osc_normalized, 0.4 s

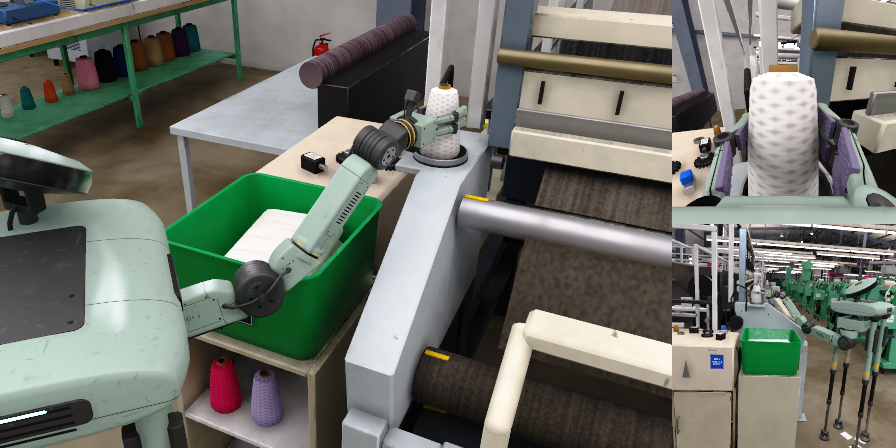R 383 -833 1272, 49 -87 3, -87 -49 0, 73. Camera -788 -176 1730, 82 -28 -49, -32 -95 0

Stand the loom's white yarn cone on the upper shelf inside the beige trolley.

[-0.002, -0.002, 0.063, 0.000, 0.000, 0.000, 0.09]
